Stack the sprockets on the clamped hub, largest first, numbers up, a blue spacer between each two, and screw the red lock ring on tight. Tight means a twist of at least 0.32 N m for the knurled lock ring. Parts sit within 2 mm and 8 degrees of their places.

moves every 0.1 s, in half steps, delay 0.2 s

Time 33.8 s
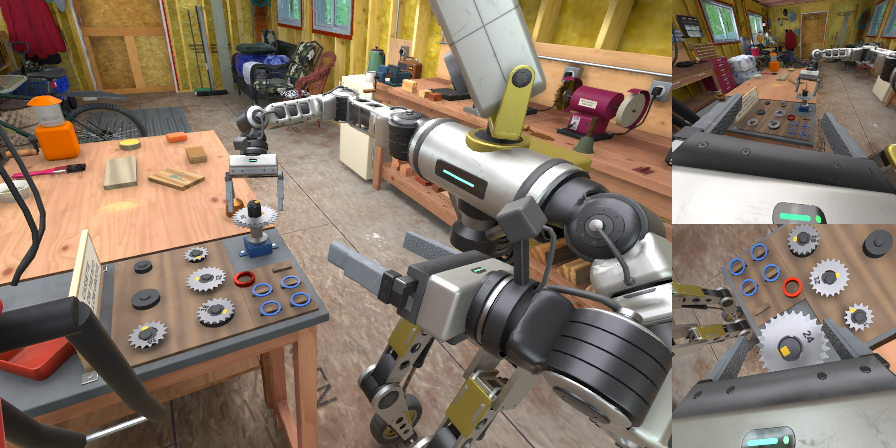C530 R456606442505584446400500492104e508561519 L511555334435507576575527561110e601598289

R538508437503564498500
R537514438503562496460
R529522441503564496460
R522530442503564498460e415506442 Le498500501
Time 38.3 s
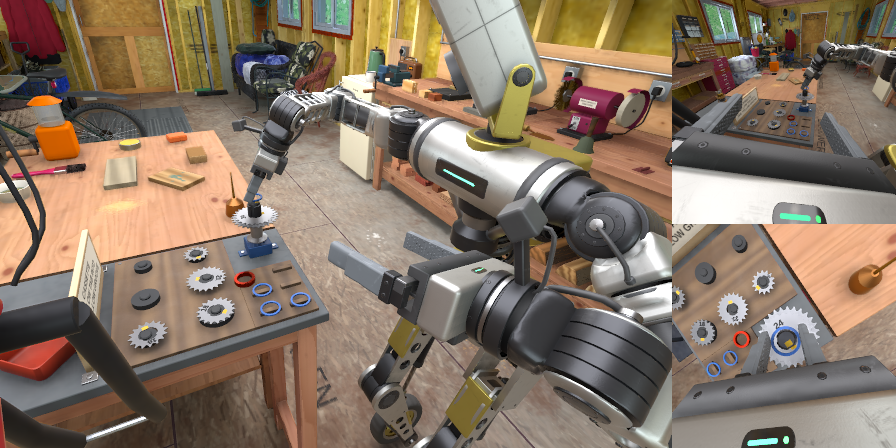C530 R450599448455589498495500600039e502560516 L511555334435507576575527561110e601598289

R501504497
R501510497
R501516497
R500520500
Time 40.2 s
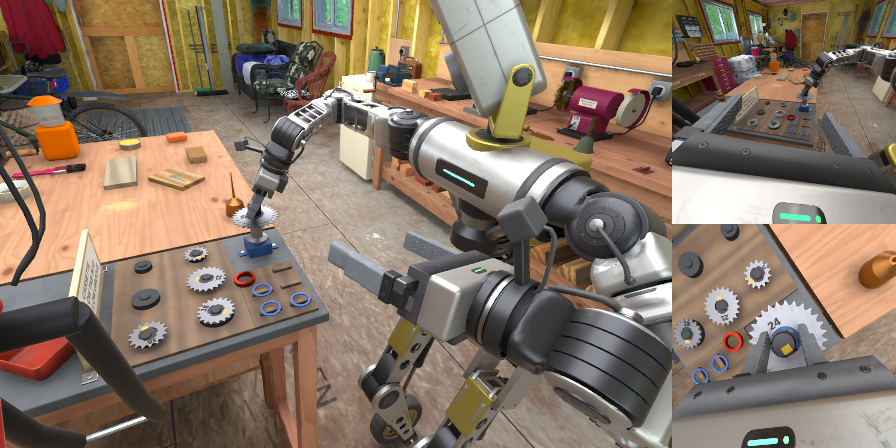C530 R450610448455589498495500600039e503561516 L511555334435507576575527561110e601598289

R500502500500500500511
hold
hold
hold
R500494500499500498540
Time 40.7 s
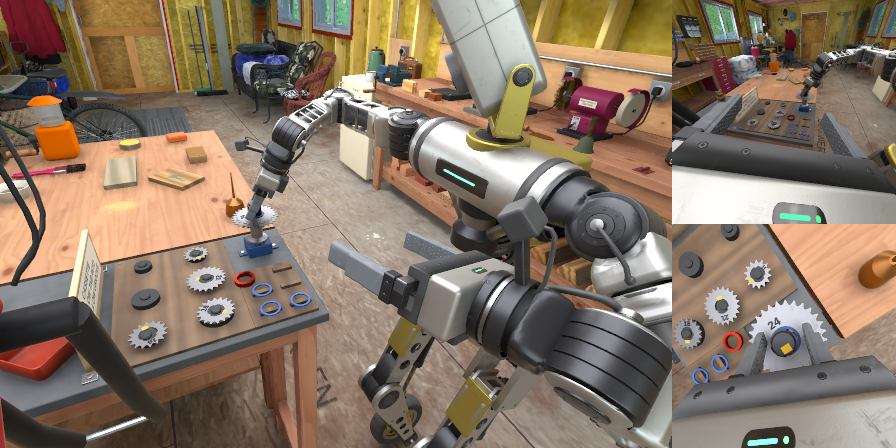C530 R451610448454589498495500600050e503561516 L511555334435507576575527561110e601598289

R500482500499500498540
R497462499500498500517
R496444493499496498500
R485450474500492496500
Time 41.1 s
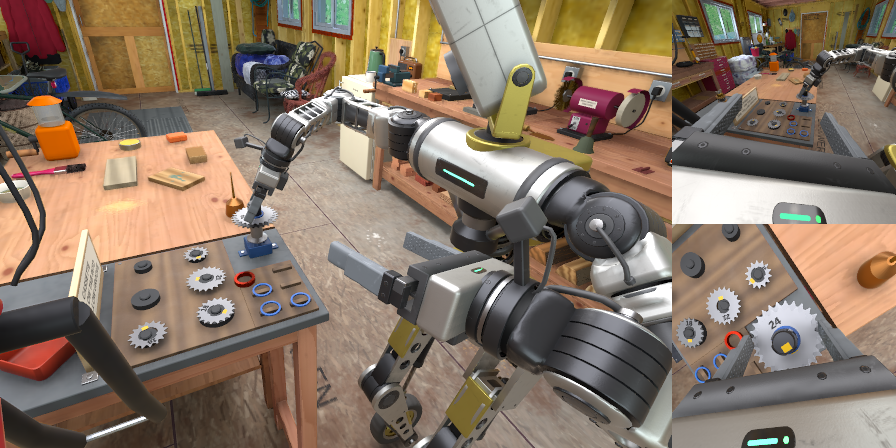C530 R451607448455589497495500600098e503561516 L511555334435507576575527561110e601598289

R467474445502488495500
R452510422502484492500e422502438 Le502500499
R444540408502480492500e422506426
R443560406502480492500e427510422
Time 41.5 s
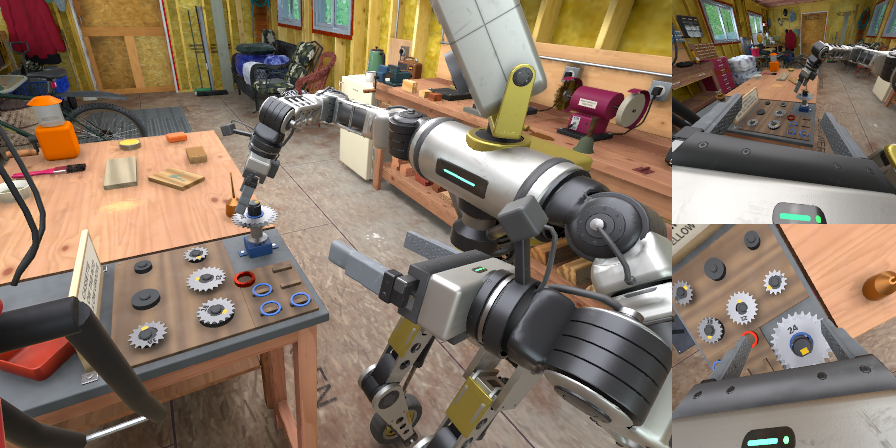C530 R446599440459591494488500599098e497561511 L511555334435507576574527561110e601598289

R445576409501480490500e438520422
R451582420502480492500
R462584436502482492500
R476572456502486495500
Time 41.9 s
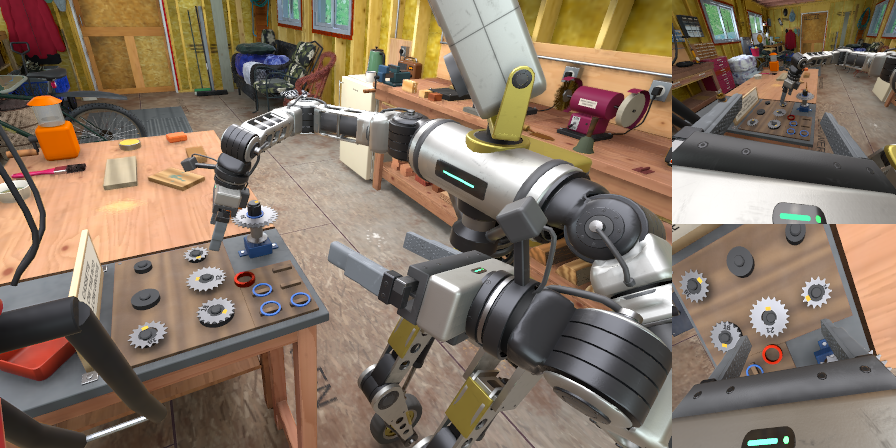C530 R434613421467594491473500596098e481563495 L511555334435507576575527561110e601598289

R485552477501490497500
R492530490500494500500
hold
R500504500
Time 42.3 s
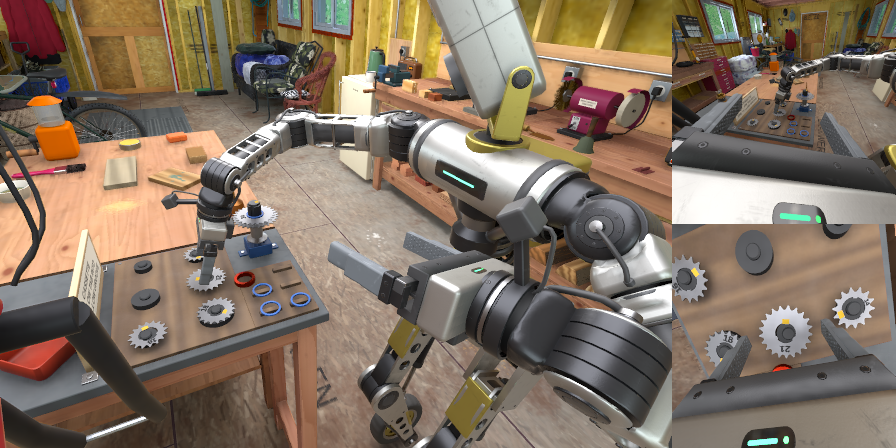C530 R429626412471595489464500593098e475568484 L511555334435507576575527561110e601598289

hold
hold
R500508500
R500518500
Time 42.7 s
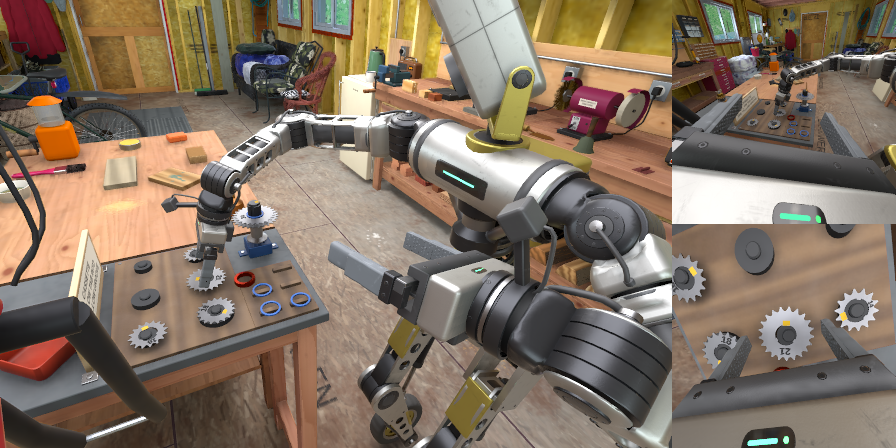C530 R429627412471595489464500593098e475569484 L511555334435507576575527561110e601598289

R500524500499498498500
R500522500
R500516500
R500510500
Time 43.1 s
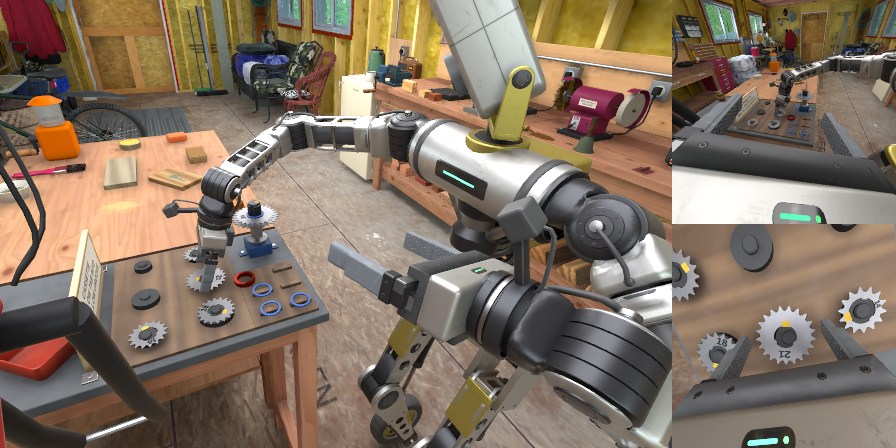C530 R429630412472595489463500593098e475570484 L511555334435507576575527561110e601598289

hold
R500502500500500500478
hold
hold
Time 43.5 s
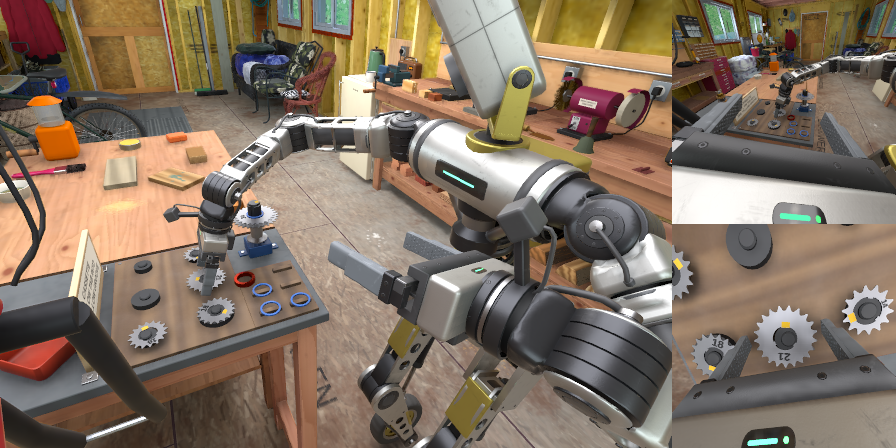C530 R429633412472595488463501593096e475571484 L511555334435507576575527561110e601598289

hold
R500498500500500500492
R500486500
R500472500500496500500
R501458502500474500500
R505450504500448500500
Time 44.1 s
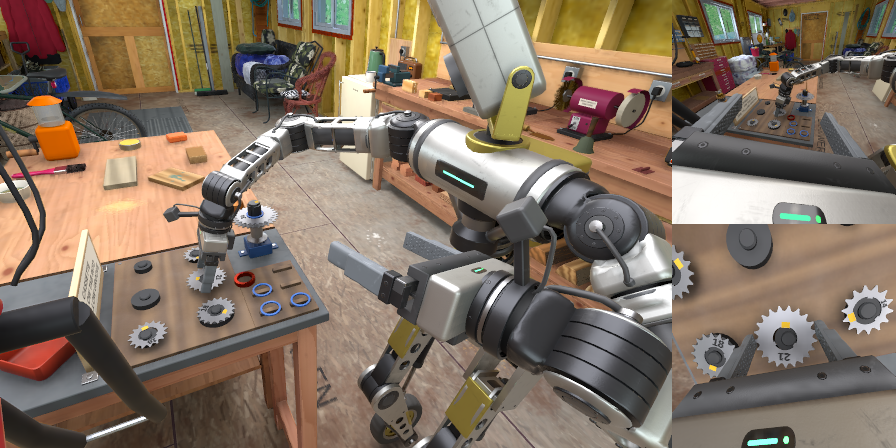C530 R429632412472595488463501593082e475571484 L511555334435507576575527561110e601598289

R508448507500430500500
R511450508500420500500
R513452511500414500500
R515454515500412500500
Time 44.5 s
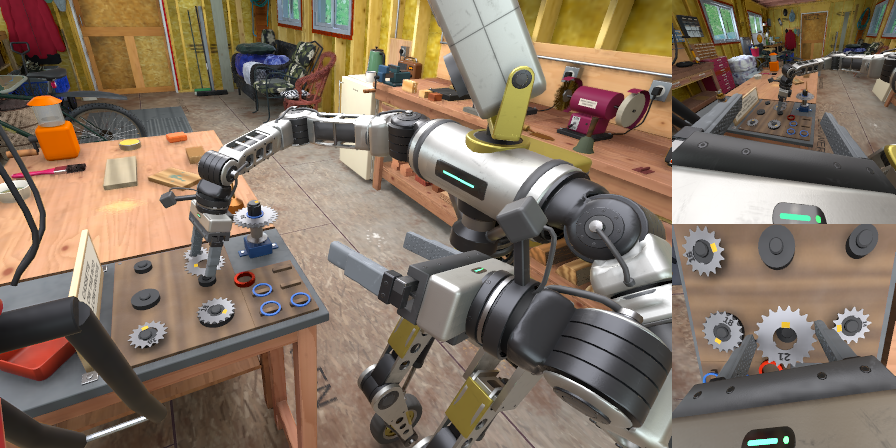C530 R430623413476595482440500580082e477567488 L511555334435507576575527561110e601598289

R518456520500412500500e507486512
R519458522500412500500e504486507
R521460525500412500500e501488502
R524466530500412500500e496488497
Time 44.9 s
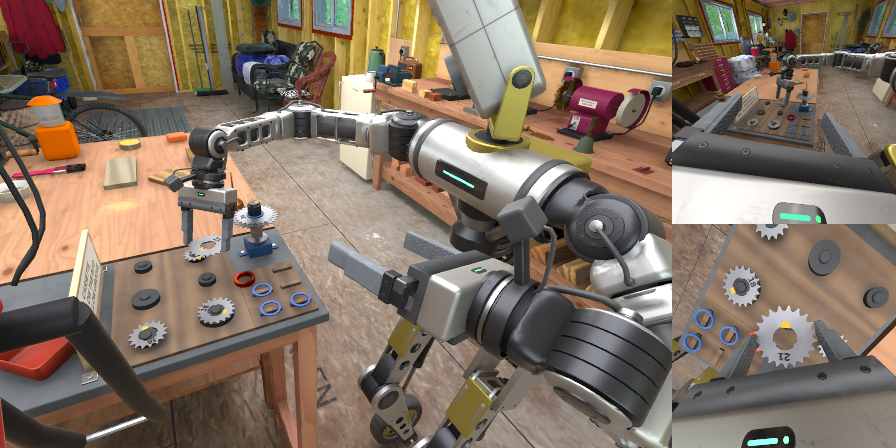C530 R433612416494595470402501522082e479565491 L511555334435507576575527561110e601598289

R526468534500412500500
R525470536500412500500
R526472538500412500500
R527478540500412500500
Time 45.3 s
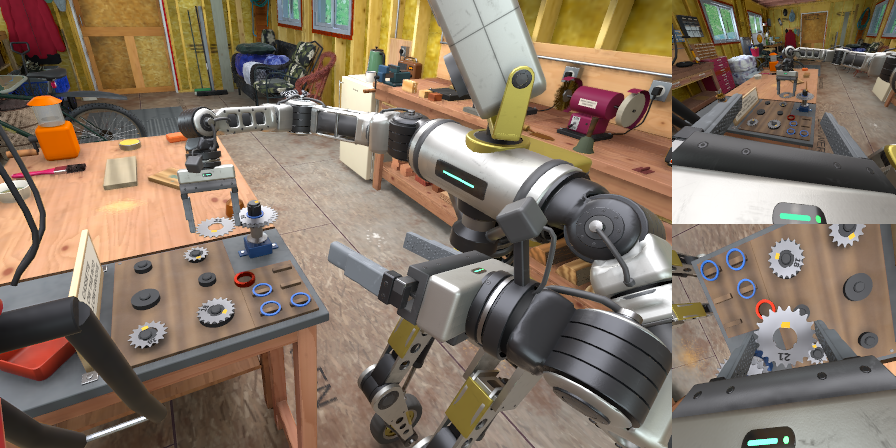C530 R438604423513595472409500459082e479562491 L511555334435507576575527561110e601599289

R529482543500412500500
R527486544501412502500
R526490547501412502500
R528494546500412500500e508480510
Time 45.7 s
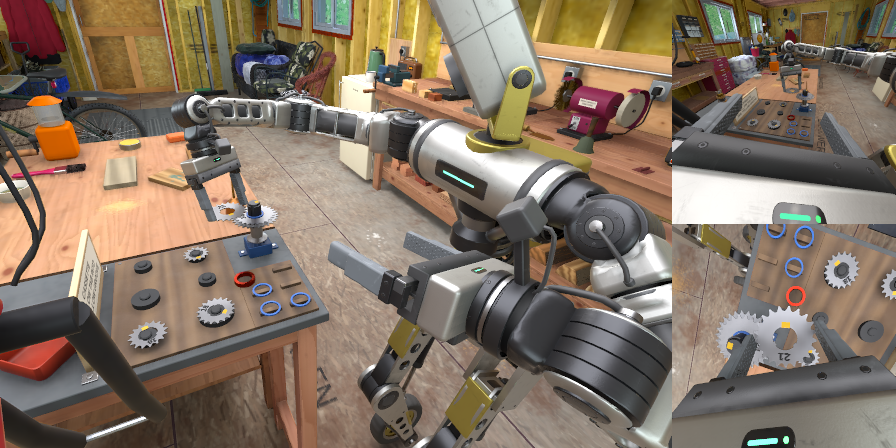C530 R444599431527595485452500412082e478561490 L511555334435507576575527561110e601598289

R526500547502412499500e511470515
R526504547500414500500e513482520
R522508540500422500500e513496520
R518508536500434500500
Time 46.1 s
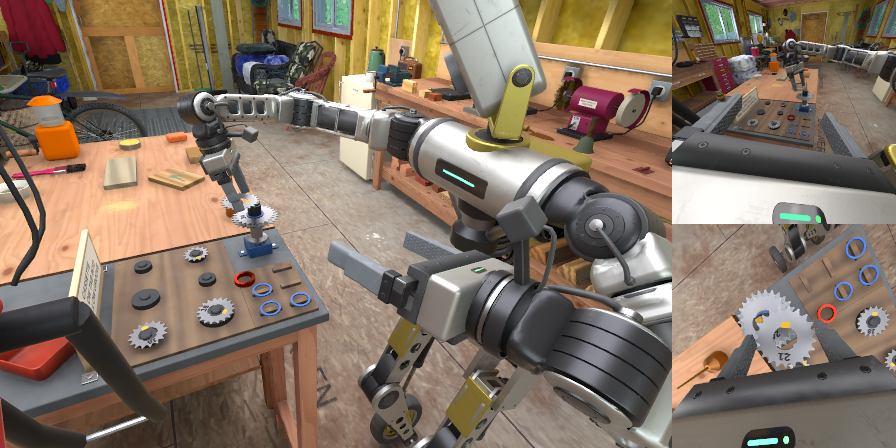C530 R450598441530595505515501401082e479558492 L511555334435507576575527561110e601598289

R511506524500454500500
R508504514502472499500
R503502505502486499500
R501502502
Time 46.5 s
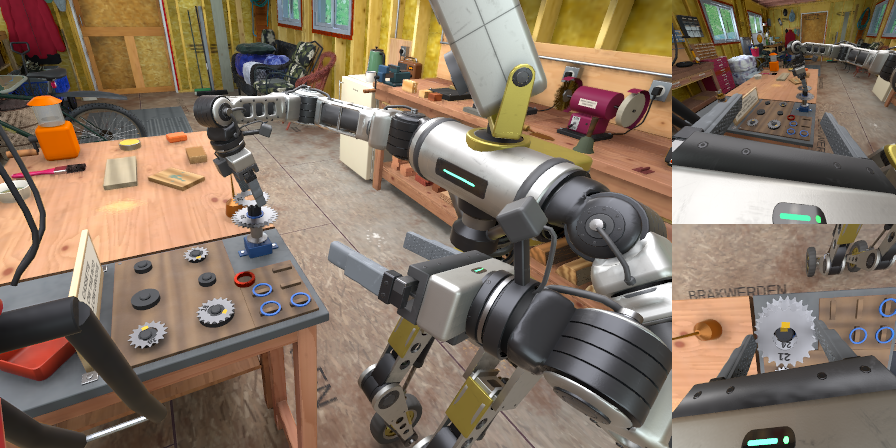C530 R453599448524595518557501418082e482557497 L511555334435507576575527561110e601598289

hold
hold
R500504500497500499500
R502508499
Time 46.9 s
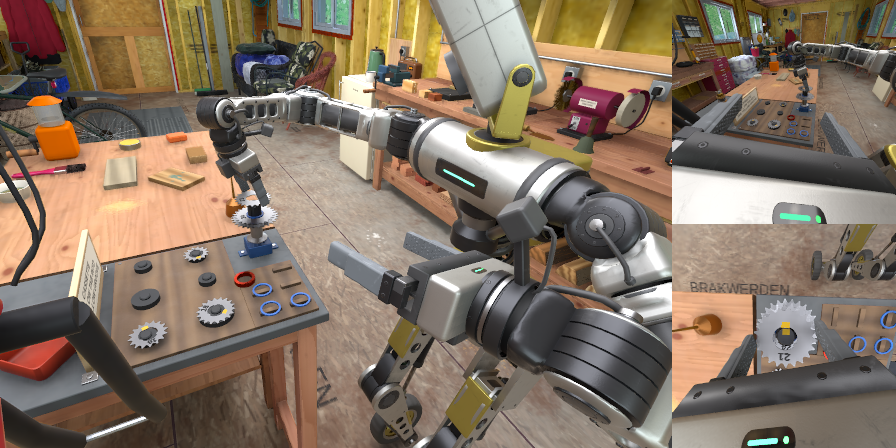C530 R454600449523595521565501424082e482558497 L511555334435507576575527561110e601598289

R503514501
R500518500
R500520500
R500522500
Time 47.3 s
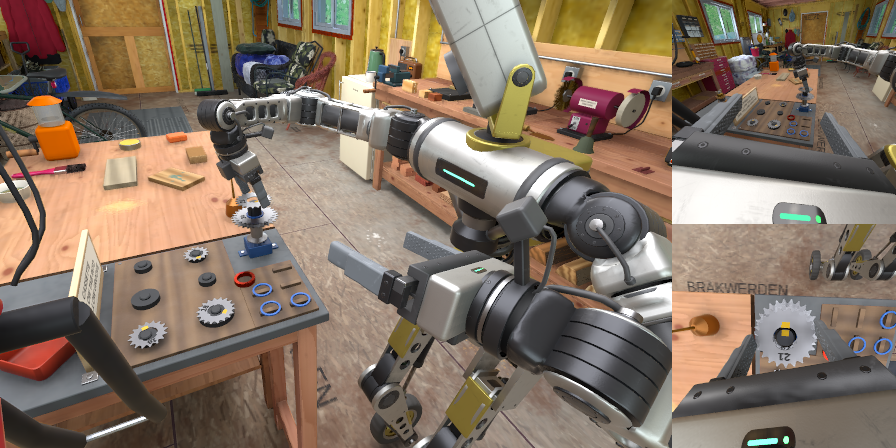C530 R454601449524595520565500424082e483558497 L511555334435507576575527561110e601598289

R500526500
R500528500
R500522500
R500514500
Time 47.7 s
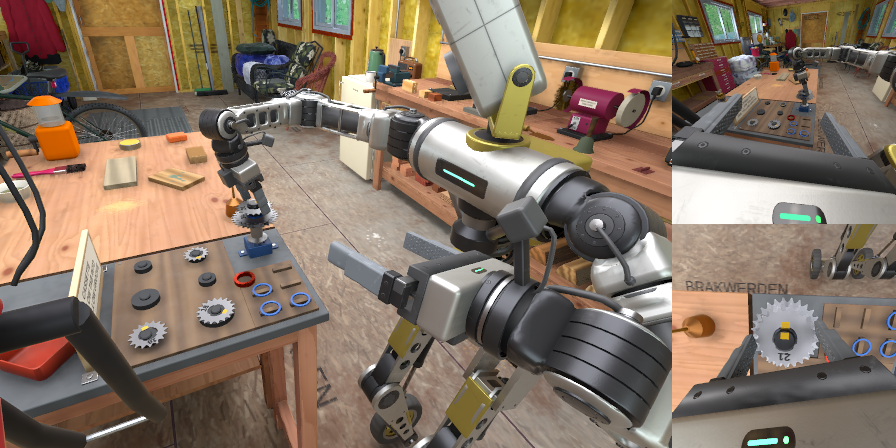C530 R454606449523595519565500424082e483560498 L511555334435507576575527561110e601598289

R500508500
hold
hold
hold
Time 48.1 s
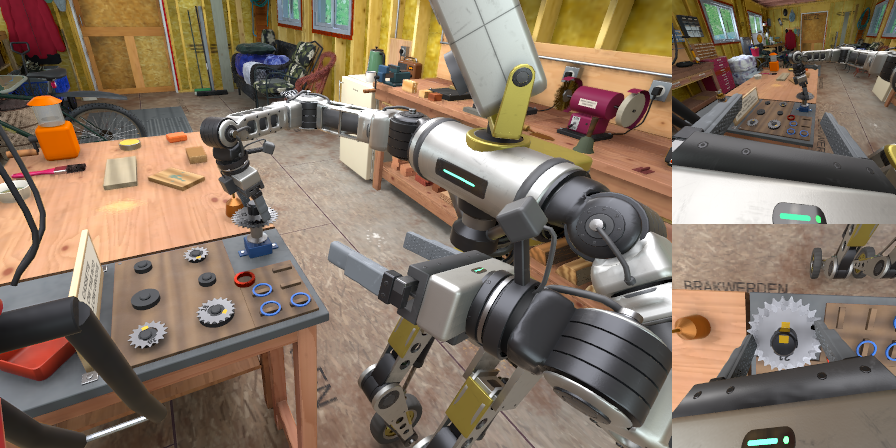C530 R454610449523595519565500424082e483561498 L511555334435507576575527561110e601598289

R500498500500500500511
hold
hold
hold
